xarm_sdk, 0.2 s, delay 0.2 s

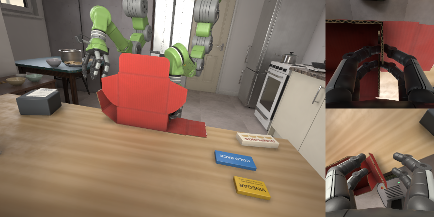R 498 -222 930, 43 7 -90, -41 -87 -26, 55, tips 18 -36 147, 18 35 146, -18 35 146, -18 -35 146. L 469 108 789, 0 0 -100, -2 100 0, 0, tips 19 11 148, 18 -3 141, -18 -8 142, -18 6 141. Base. Camera 1121 180 1103, -91 -15 -40, -20 98 9
right.set_servo_cartesian([498.4, -221.8, 930.1, -163.7, -20.0, -30.6])
right.set_gripper_position(369)
right.move_thumb(18.2, -35.6, 146.6)
right.move_index(18.4, 35.1, 146.3)
right.move_middle(-18.4, 35.0, 146.5)
right.move_ring(-18.4, -35.0, 146.3)
left.set_servo_cartesian([468.7, 107.7, 788.7, -179.9, 0.2, -178.7])
left.set_gripper_position(0)
left.move_thumb(19.5, 10.6, 147.6)
left.move_index(18.4, -3.4, 140.6)
left.move_middle(-18.4, -8.0, 142.0)
left.move_ring(-18.4, 6.0, 141.4)
base.move(0.0, 0.0, 0.0)

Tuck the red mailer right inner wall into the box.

right.set_servo_cartesian([516.4, -251.5, 897.9, -168.2, -28.2, -5.4])
right.set_gripper_position(379)
right.move_thumb(18.2, -35.9, 146.6)
right.move_index(18.4, 36.5, 146.5)
right.move_middle(-18.4, 35.8, 146.6)
right.move_ring(-18.4, -35.8, 146.4)
left.set_servo_cartesian([469.3, 108.0, 787.5, -179.9, 0.2, -178.7])
left.move_thumb(19.5, -0.2, 143.0)
left.move_index(18.4, 6.3, 136.4)
left.move_middle(-18.4, 3.2, 137.1)
left.move_ring(-18.4, -4.9, 136.4)
base.move(0.1, 0.0, 0.0)
